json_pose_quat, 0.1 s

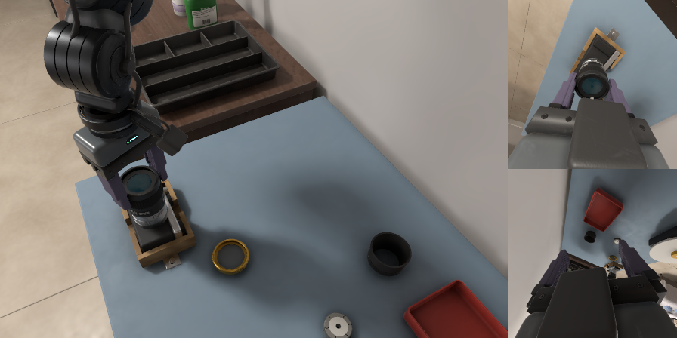R 530 -172 217, 7 53 -85, -78 -50 -37, 94. L 216 269 119, 0 0 -100, 92 39 0, 58. Base. Camera 212 -117 552, 28 59 -76, 89 -45 -1
{"right": {"position": [0.530, -0.172, 0.217], "rotation": [0.261, -0.861, 0.428, 0.091], "gripper": 0.094}, "left": {"position": [0.216, 0.269, 0.119], "rotation": [0.000, -0.551, -0.835, 0.000], "gripper": 0.058}, "base": [0.000, 0.000, 0.000]}

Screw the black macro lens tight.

{"left": {"position": [0.215, 0.270, 0.119], "rotation": [0.000, -0.733, -0.680, 0.000], "gripper": 0.050}}
